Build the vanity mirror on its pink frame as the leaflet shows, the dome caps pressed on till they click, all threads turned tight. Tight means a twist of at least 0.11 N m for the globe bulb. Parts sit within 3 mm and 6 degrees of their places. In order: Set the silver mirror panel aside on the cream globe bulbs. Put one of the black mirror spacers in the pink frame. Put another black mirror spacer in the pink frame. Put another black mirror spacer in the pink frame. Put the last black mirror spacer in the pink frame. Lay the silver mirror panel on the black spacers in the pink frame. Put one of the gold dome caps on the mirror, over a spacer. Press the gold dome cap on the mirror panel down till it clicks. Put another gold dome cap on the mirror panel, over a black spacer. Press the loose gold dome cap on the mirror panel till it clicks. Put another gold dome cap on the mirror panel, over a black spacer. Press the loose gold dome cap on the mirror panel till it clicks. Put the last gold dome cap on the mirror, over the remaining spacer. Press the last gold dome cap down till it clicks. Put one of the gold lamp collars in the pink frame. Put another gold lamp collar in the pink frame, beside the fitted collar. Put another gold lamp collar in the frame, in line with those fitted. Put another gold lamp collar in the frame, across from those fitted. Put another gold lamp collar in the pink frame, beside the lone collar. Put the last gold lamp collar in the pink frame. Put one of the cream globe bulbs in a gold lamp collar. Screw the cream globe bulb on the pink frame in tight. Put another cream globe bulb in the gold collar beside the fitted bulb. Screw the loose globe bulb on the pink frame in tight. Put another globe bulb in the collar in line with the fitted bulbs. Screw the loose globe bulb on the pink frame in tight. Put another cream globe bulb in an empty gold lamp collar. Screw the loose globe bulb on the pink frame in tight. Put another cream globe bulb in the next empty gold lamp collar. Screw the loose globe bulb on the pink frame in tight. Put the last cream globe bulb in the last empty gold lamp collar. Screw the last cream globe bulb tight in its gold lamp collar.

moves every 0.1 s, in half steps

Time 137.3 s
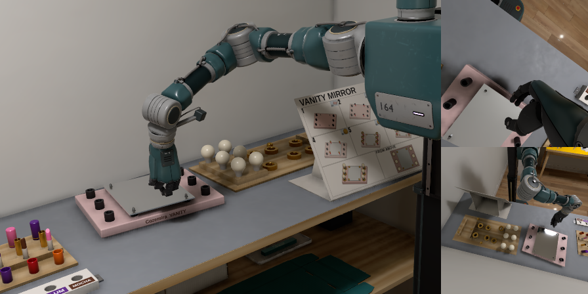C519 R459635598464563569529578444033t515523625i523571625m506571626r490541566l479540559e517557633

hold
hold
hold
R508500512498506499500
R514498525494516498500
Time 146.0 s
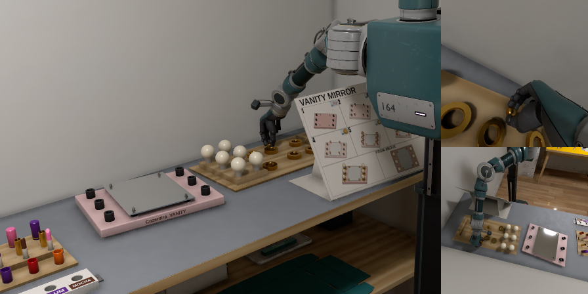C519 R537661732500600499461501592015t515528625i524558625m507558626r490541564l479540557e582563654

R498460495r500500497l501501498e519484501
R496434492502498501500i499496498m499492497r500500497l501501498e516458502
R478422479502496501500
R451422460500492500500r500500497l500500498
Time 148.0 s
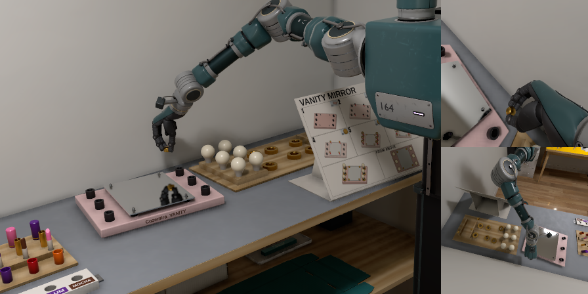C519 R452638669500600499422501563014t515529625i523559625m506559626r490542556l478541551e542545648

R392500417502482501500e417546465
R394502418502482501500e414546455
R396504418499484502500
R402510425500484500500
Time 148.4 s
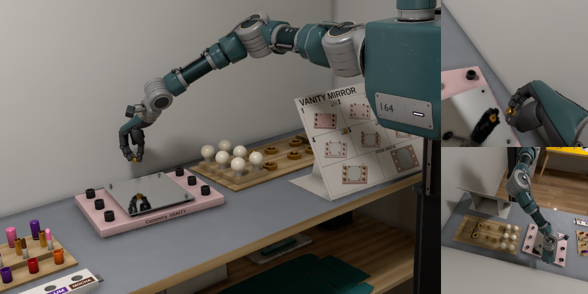C519 R429639653500600499415501553014t515529625i523559625m506559626r490542556l478541551e526554640

R416514434502486501500
R433522445501488503500
R458528465501492503500t499512497i500496499m500492496r500501499
R481532482
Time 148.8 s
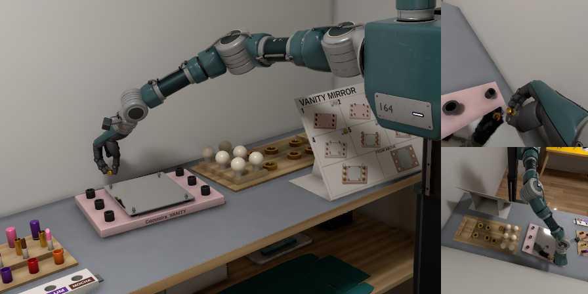C519 R415643642500600499411501546014t515529625i523559625m506559626r490542556l478541551e513561629

R500526496
hold
hold
hold
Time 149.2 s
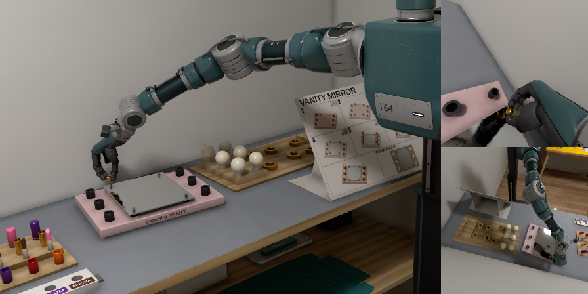C519 R413648642500600500411500545014t515529625i524558625m507559626r490543556l478541551e512563627

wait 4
R509498499
hold
Rt501512497
R505496498
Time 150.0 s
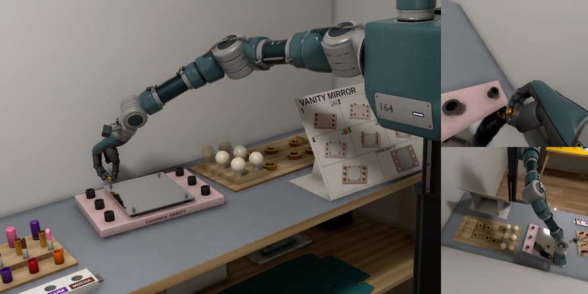C519 R414648642500600500411500545014t515529625i524558625m507559626r490543556l478541551e512563628

hold
hold
R504502500
R504512501
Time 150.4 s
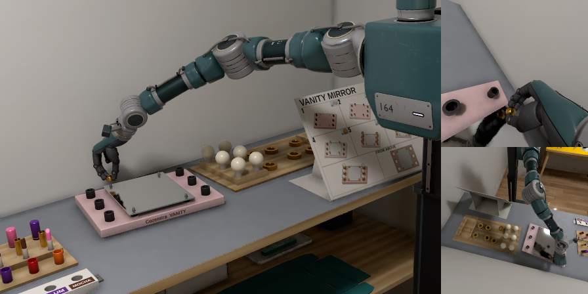C519 R414648642500600500411500545014t515529625i524558625m507559626r490543556l478541551e512563628

R504518500
R504520500
R505516498
R505510498
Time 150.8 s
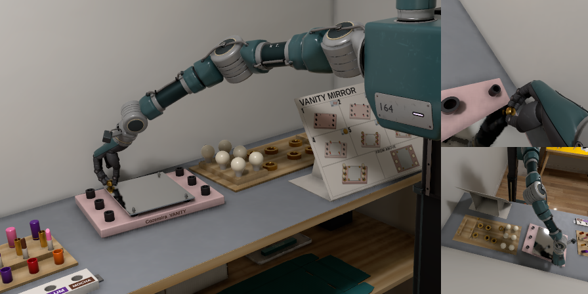C519 R414652642500600500411500545014t515529625i524558625m507559626r490543556l478541551e510565626

R505504498
hold
hold
Rm499493497
Rt500506499i499498500m500497499
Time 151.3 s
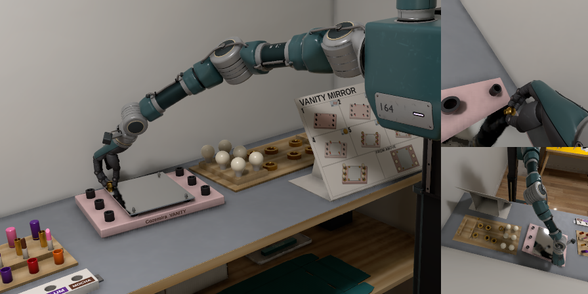C519 R414653642500600500411500545014t515529625i524558625m507558626r490543556l478542551e510566625

R505498498t500499500i500501500m501500500
Rm500501500
Rt500498500i500502500m500502500
Rt500498500i500502500m500502500
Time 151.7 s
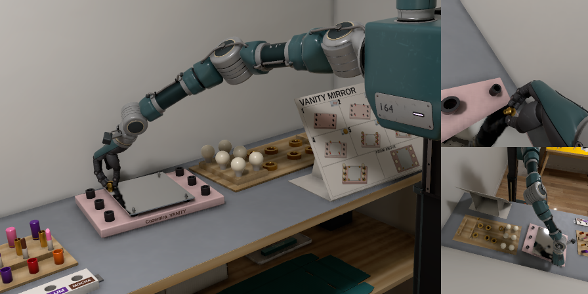C519 R414653642500600500411500545018t515527625i524560625m507560626r490543556l478541551e510566625

Rt500497500i500504500m500503500
Rt500494499i500507500m500508499r500498503l501498502
Rt500495499m499507499r500498506l500498505
Rr500499504l501498505
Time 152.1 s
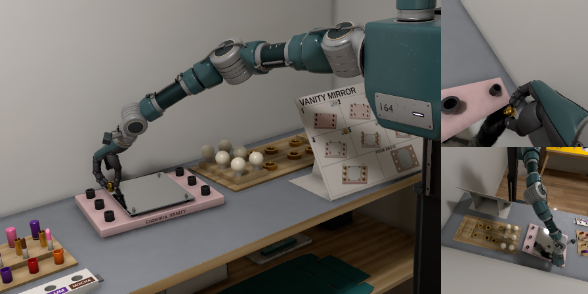C519 R414653642500600500411500545029t515523625i524566625m507567625r490541559l479540553e510566625

Rt500501500r500501505l500499503
Rt500503500r500500505l500500502
Rt500504500l500500502
R505488498r500499503
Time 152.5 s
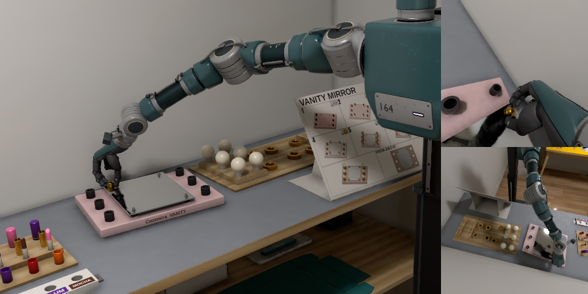C519 R414653642500600500411500545028t515525624i524567625m506568625r490541565l478539557e510566625

R506478496l501500502
R503472497m500499500
R500476500
R498484499l500500501
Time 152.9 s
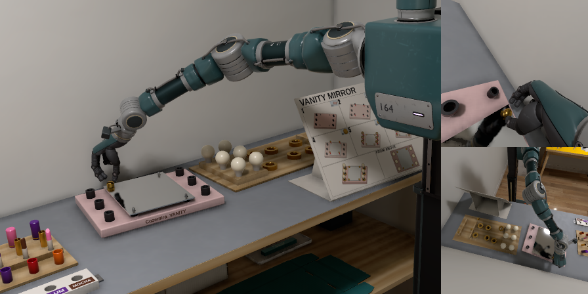C519 R413649642500600500411500545027t515526624i524567625m506568625r490540566l479539559e511564627

hold
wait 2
Rt500503500i500497500m500497500
Rt500505500i500495500m500495500
Ri500495500
